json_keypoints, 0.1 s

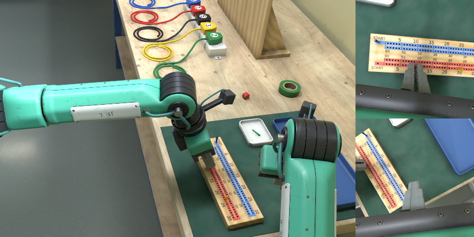R 596 -477 99, 41 12 -90, 29 -96 0, 0. L 633 -319 44, 22 -33 -92, -82 -57 1, 4. Camera -2 -474 721, 71 26 -65, 39 -92 5
{"right": {"points": [546.7, -491.2, 207.5, 593.5, -467.0, 99.2, 599.2, -486.2, 99.3]}, "left": {"points": [606.3, -280.3, 154.6, 622.7, -326.3, 44.3, 642.5, -312.6, 44.2]}}

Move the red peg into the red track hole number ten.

{"right": {"points": [546.6, -491.1, 207.4, 593.4, -466.9, 99.1, 599.2, -486.0, 99.2]}, "left": {"points": [606.5, -280.4, 152.5, 624.6, -325.2, 42.3, 641.1, -313.9, 42.2]}}
